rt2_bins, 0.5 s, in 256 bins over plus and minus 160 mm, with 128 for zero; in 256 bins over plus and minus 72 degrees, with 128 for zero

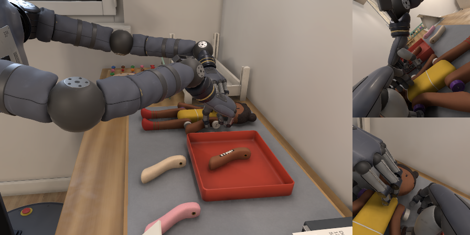R 692 20 807, -3 25 -97, 99 11 0, 27, tips 15 17 124, 15 74 125, 6 43 74, -10 41 65, -22 40 59. L 678 110 822, 9 -36 -93, -12 92 -37, 55, tips 15 -12 124, 21 -81 125, 4 -82 125, -13 -83 121, -27 -85 109. Base. Camera 551 -732 1217, 2 89 -46, 100 -1 2

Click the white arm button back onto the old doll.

0 149 119 129 131 128 117 188 126 133 128 128 128 128 128 128 128 128 127 129 128 128 128 128 128 128 128 128 128 116 128 128 128 128 128 129 128 128 128 128 128 128 128 128 128 128 128 128
